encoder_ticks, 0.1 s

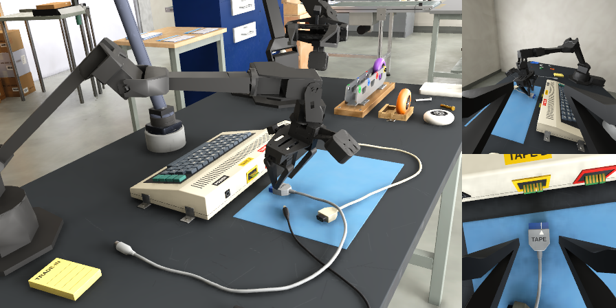R joints 46 51 46 11 94 45, 400 -61 31, -27 0 -96, -1 100 0, 52. L joints 22 -21 144 106 55 57, 298 201 236, 26 -96 -13, -96 -27 5, 66. Camera 835 -722 442, -60 69 -41, 78 62 -8
2573,2634,2571,2173,3114,2559,52,2296,1810,3691,3252,2678,2695,66

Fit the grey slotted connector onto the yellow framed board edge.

2573,2634,2596,2173,3084,2567,52,2296,1810,3691,3252,2678,2695,66
